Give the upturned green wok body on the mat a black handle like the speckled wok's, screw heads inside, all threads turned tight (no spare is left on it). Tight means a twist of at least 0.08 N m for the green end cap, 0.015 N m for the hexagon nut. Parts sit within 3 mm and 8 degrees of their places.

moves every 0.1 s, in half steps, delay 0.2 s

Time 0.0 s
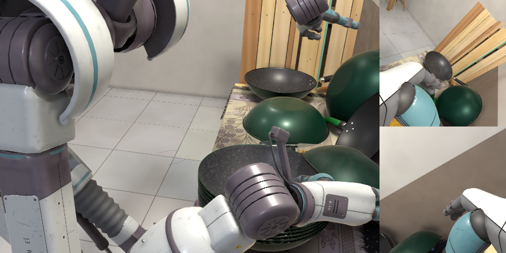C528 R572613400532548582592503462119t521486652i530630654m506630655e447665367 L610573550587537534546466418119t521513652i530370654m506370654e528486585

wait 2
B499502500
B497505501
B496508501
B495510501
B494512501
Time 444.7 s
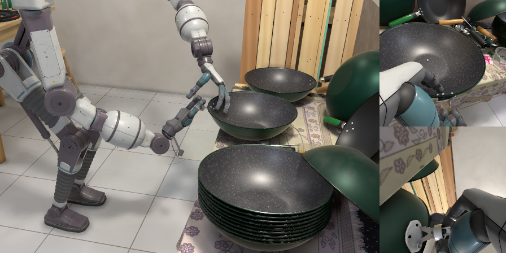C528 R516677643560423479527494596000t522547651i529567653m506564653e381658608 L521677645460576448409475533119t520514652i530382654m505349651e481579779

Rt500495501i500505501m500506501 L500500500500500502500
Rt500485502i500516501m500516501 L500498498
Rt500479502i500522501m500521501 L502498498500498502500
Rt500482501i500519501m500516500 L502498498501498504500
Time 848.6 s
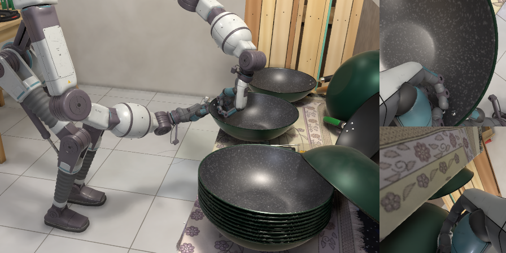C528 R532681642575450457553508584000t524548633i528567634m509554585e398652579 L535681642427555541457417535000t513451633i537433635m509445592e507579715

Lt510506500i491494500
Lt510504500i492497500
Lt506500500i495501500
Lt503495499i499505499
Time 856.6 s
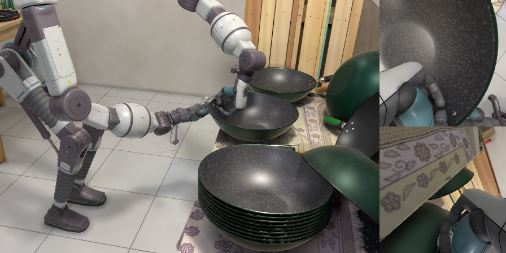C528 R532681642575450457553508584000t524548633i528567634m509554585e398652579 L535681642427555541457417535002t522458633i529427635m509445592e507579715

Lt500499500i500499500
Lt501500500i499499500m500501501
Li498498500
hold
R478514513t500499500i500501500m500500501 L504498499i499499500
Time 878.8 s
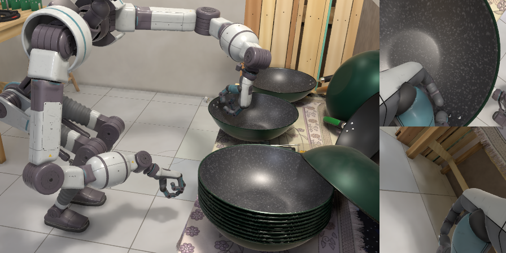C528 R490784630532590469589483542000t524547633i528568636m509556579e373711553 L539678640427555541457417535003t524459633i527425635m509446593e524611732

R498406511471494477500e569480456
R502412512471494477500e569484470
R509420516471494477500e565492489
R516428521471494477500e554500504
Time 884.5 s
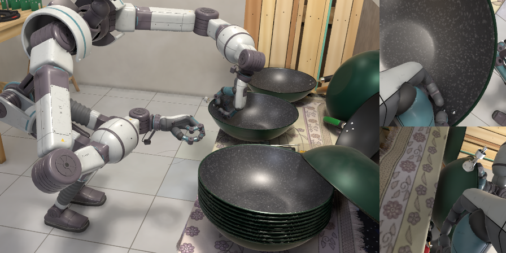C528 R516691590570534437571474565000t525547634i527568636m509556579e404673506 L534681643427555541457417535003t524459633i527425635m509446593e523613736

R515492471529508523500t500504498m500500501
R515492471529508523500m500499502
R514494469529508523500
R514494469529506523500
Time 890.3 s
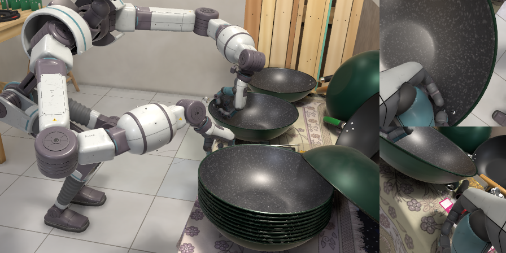C528 R532699567504600501596496527000t524543633i527572636m509554585e410650495 L534681643427555541457417535003t524459633i527425636m509446593e523613736

Rm499500505
hold
Rm500500502 Li499500500
hold
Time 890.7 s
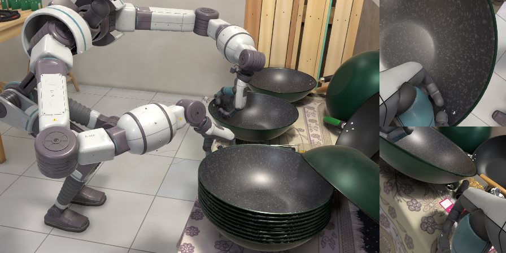C528 R532699567504600501596496527002t524542633i527575636m508554592e410650495 L534681643427555541457417535003t524459633i526425636m509446593e523613736

Rm500500501
Li500500499
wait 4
R498500502
R497500507
R497500507
R499500504
hold
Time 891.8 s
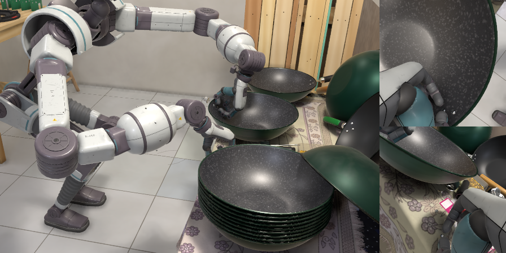C528 R532699568504600501596496527002t524542633i527575636m508554593e411651495 L534681643427555541457417535003t524459633i527425635m509446593e523613736

R500500502
hold
hold
hold
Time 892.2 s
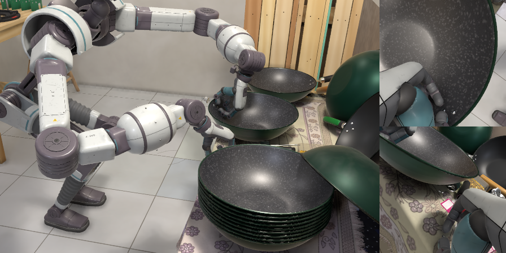C528 R532699569504600501596496527002t524542633i527575636m508554593e411651495 L534681643427555541457417535003t524459633i527425635m509446593e523613736

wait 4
Rt500504500i500496500
R498500500t500505500i501494500
Rt500505500
Rt500504500i501494500
Rt500504500i500495500
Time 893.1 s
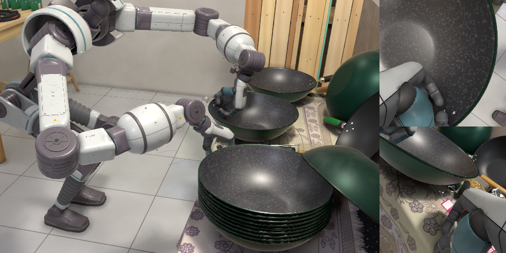C528 R532699569504600501596496527000t524547634i527570636m508554593e411651495 L534681643427555541457417535003t524459633i527425635m509446593e523613736

Rt500500499i500498498
Rt501502497i501496496m500500497
Rt501504496i501495496m500499496
Ri501496498
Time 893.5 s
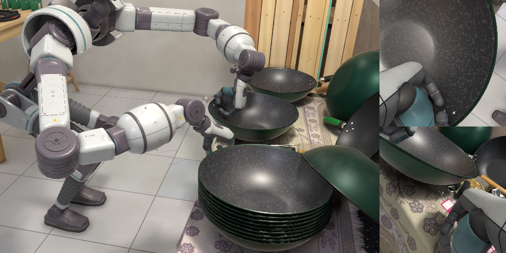C528 R532699569504600501596496527000t524546634i527568636m508554592e411651495 L534681643427555541457417535003t524459633i527425635m509446593e523613736

Rt501506497i501496498m500500496
Rm500500496
Rm500500496
Rm500500496
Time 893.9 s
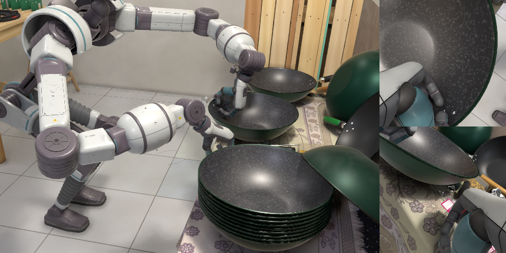C528 R532699569504600501596496527000t524546633i528568636m508554586e411651495 L534681643427555541457417535003t524459633i527425635m509446593e523613736

hold
Rm500500496
R500498500
R500494500m500501497
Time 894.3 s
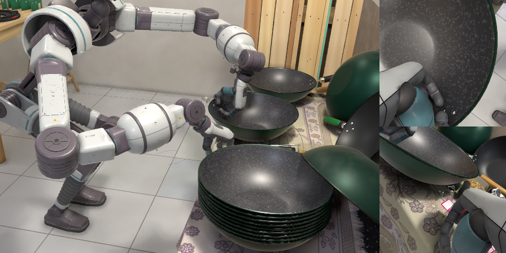C528 R532699569504600501596496527000t524546633i528568636m508554583e411651495 L534681643427555541457417535003t524459633i527425635m509446593e523613736

R500490500
R500490500
Rm500501499
hold
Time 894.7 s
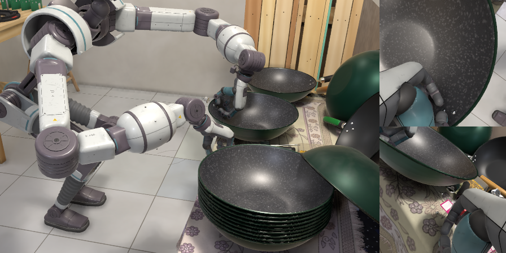C528 R531697569504600501596496527000t524546633i528568636m508555580e411650495 L534681643427555541457417535003t524459633i527425635m509446593e523613736

hold
R475484505491498494500 Lt500496500i500503501
R449468510481494485500 Lt500495500i500504501
R440470516476494480500 Lt500495500i500505501
R444486524473494479500 Lt500496500i501505500
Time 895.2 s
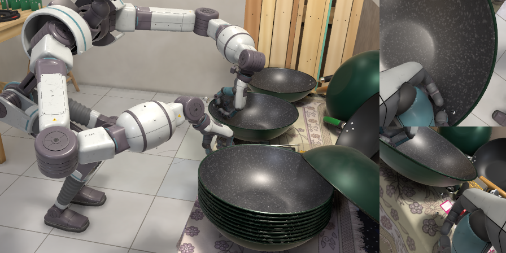C528 R528695569507600496596494528000t524546633i528568636m508555579e407648493 L535681643427555541457417535001t524457633i527426635m509446593e523613736

R461498530471492477500 Lt500496500i501506500
R479502537469492478500 Li500501500
R490502541469492478500e518534519 Lt500500499i500501499
R492504540471494477500 Lt501498498i501503498m500500499
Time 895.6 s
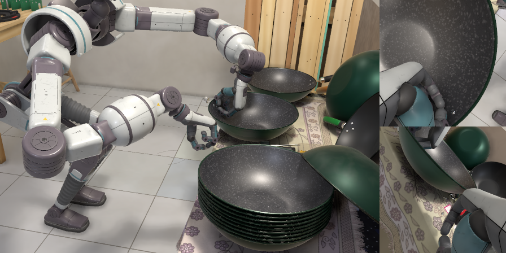C528 R519691573524594477592485535000t524546633i528568636m508555579e403651494 L535681643427555541457417535000t524453634i527431637m509446593e523613736

R494504540471494477500 Lt501498498i501505498m500500496
R494504540469492478500 Li501504498
R494504540469492478500 Lt500498499i500504498m500500496
R494504540471492475500 Lt500498499m500500496
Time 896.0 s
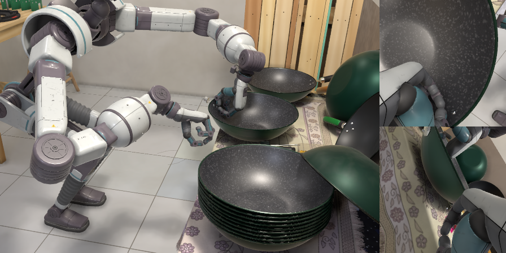C528 R518691581541582459587478544000t524546633i528568636m508555579e407661499 L535681643427555541457417535000t524451632i528433635m509446591e523613736

R493504538471492475500 Lm500500496
R493506538471494477500e510538529 Lm500500496
R495506538471494477500e512536530
R495506538469492476500e508536529
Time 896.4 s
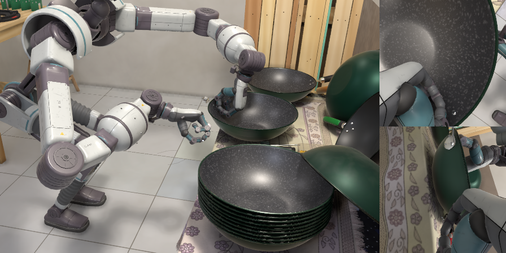C528 R517691589556562446580475554000t524546633i528568636m508555579e409670506 L534681643427555541457417535000t524451632i528434635m509446586e523613736

R495508538469492476500e504534528 Lt500500501i500501500m500500499
R495506538471492475500e503530526 Lm499500500
R495506536471492475500e503528524 Lm500500501
R495508536471492477500e505526524 Lt500499499
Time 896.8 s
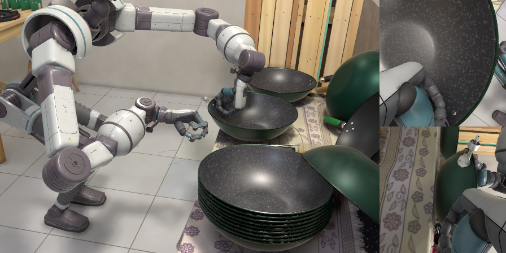C528 R517691597568538437573474564000t524546633i528568636m508555579e410677512 L534681643427555541457417535000t524451633i528434635m509446584e523613736

R498506541471492477500e509526527 Li500502499
R500502551471492475500e517526533 Lm500500501
R503500565471494475500e527532542 Lt500499500
R505498576471494477500e535534550
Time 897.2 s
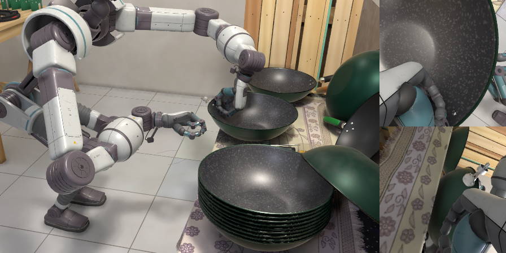C528 R517691606576511436565478573000t524546633i528568636m508555579e413683518 L534681643427555541457417535000t524451632i528434635m509446585e523613736

R507496584471492477500e539534553
R507496586469492476500e541528553
R507496586469492478500e543524553
R507494586471492477500e543518551
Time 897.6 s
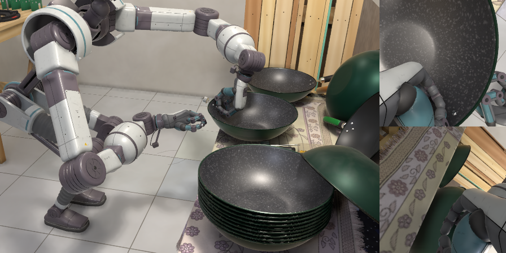C528 R518689623579484441557484580000t524546633i528568636m508555579e421690530 L534681643427555541457417535000t524451633i528434635m509446585e523613736

R508494582471492477500e544512546
R513492573473492479500e542504538
R516490542483494485500
R523486512493496493500
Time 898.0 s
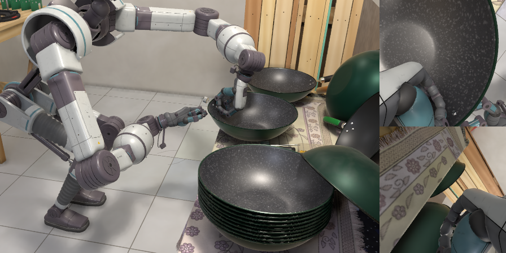C528 R520687641576458451551493586000t524546633i528568636m508555579e430694540 L534681643427555541457417535000t524451633i528434635m509446585e523613736

R524484497496498499500
R524484495
R522484496498500498500
R522486496
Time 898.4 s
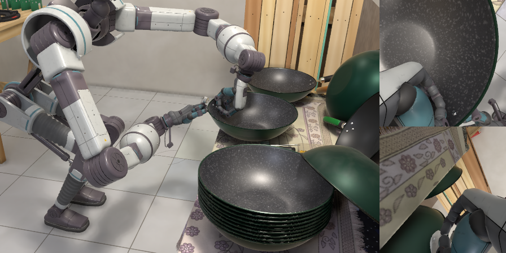C528 R524684645575451456549497587000t524546633i528568636m508555579e434692541 L534681643427555541457417535000t524451633i528434635m509446585e523613736

R514492497498498498500
hold
hold
hold
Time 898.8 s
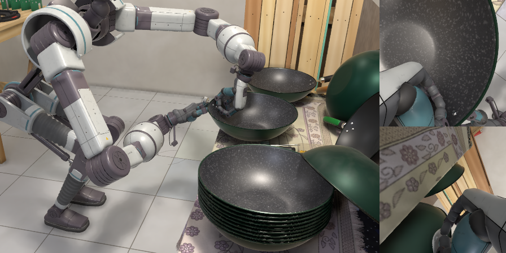C528 R528681644575449457548497587000t524546633i528568636m508555579e435690540 L534681643427555541457417535000t524451633i528434635m509446585e523613736

R500500500
hold
R504504497 L498498500t500501500i500498500m500500503
R507506496 L498496500t500505500i499494500m500500506
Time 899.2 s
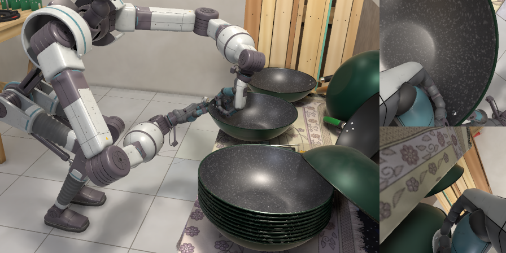C528 R528681644575449457548497587000t524546633i528568636m508555579e435690540 L534681643427555541457417535000t524451633i528434635m509446585e523613736

R509504494e508494498 Lt500507500i499492500m500500507
R507500496 L500498500m500501504
Lm500500502
R502500500
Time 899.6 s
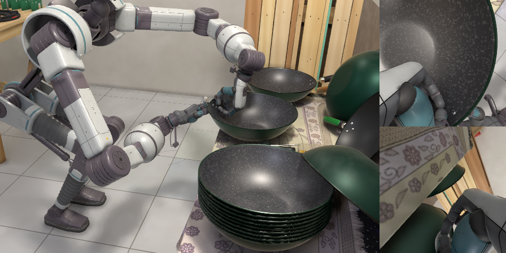C528 R529682643575449457548497587000t524546633i528568636m508555579e436690539 L534681643427555541457417535000t524456633i527428635m509446591e523613737

hold
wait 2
R502498498
R504498497
R504498497
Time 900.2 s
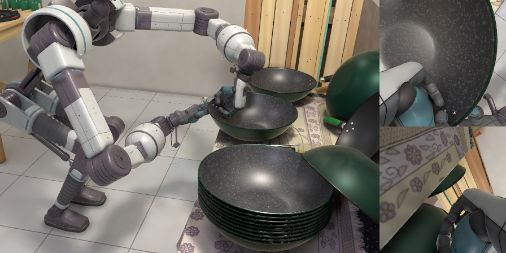C528 R530682643575449457548497587000t524546633i528568636m508555579e437689539 L534681643427555541457417535002t524458633i527426635m509446593e523613737

R504498499
hold
R502498498
R502498498
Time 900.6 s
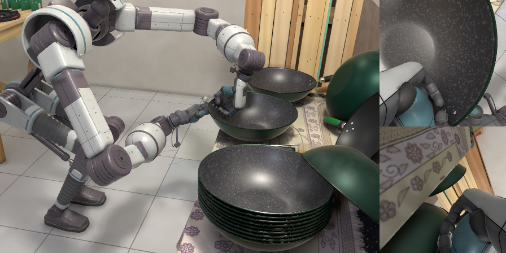C528 R531681643575449457548497587000t524546633i528569636m508555579e437689539 L534681643427555541457417535002t524458633i527426635m509446593e523613737

hold
hold
hold
L500502500t500496500i500503500
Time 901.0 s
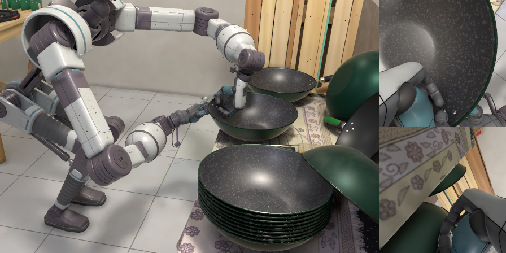C528 R531681643575449457548497587000t524546633i528569636m508555579e437689539 L534681643427555541457417535002t524458633i527426635m509446593e523613737

L498502500t500494500i501505500
hold
Li501505500
Lt500502500i500505500
Lt500501500i500501499
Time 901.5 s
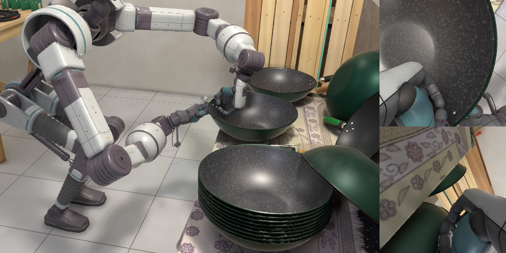C528 R531681643575449457548497588000t524546633i528569636m508555579e437689539 L534681643427555541457417535000t524453633i527430635m509446593e522613737

Lt500498499i500502498m500500497
Lm500501496
Lt500496499i500503499
Lm500500496
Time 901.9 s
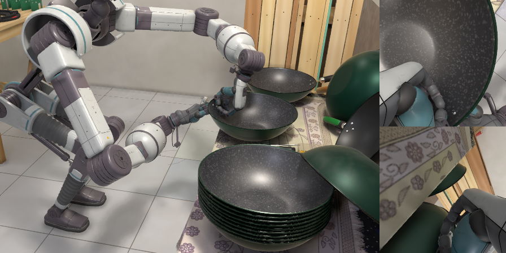C528 R531681643575449457548497587000t524546633i528569636m508555579e437689539 L534681643427555541457417535000t524454633i527431635m509446591e522613737

Lm500500496
Lm500500496
Lm500500502
Rt502505498 Lt500502500i501498500m500500504
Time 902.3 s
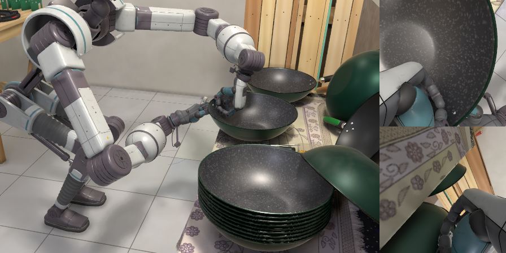C528 R531681643575449457548497587000t524546633i528569636m508555579e437689539 L534681643427555541457417535000t524454633i527431636m509446586e522613737

Lt500505500i501495500m500499506
Lm500499504
Li499497500m500499504
hold
